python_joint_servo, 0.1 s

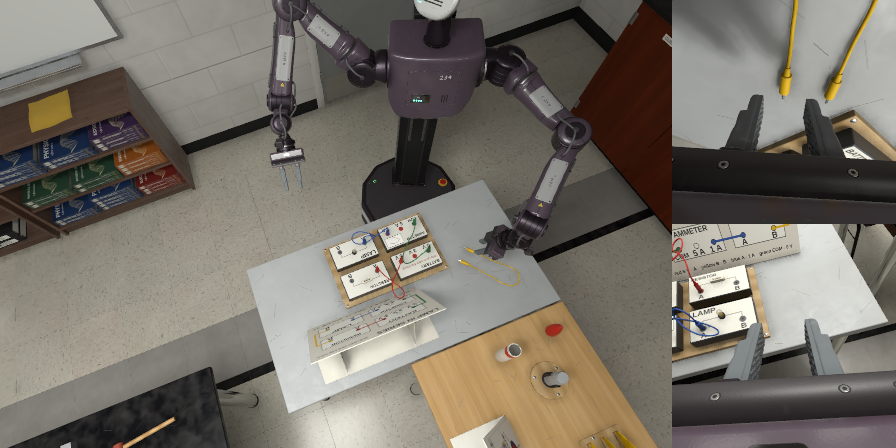R joints 15 138 -65 128 25 10 -78, 419 -451 287, 79 19 -58, 24 -97 0, 36. L joints 82 39 -105 67 -67 26 6, 528 208 67, -17 -37 -91, 91 -41 -1, 36. Torso joints 721. Base. Camera 1094 -164 1437, -42 -10 -90, -7 99 -8
right.servo_j([0.255, 2.408, -1.141, 2.233, 0.440, 0.183, -1.368])
right.gripper.move(0.036)
left.servo_j([1.439, 0.674, -1.839, 1.173, -1.166, 0.459, 0.108])
left.gripper.move(0.036)
torso.move(0.721)
base.move(0.000, 0.000, 0.000)

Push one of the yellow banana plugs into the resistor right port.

left.servo_j([1.437, 0.673, -1.840, 1.169, -1.162, 0.457, 0.104])
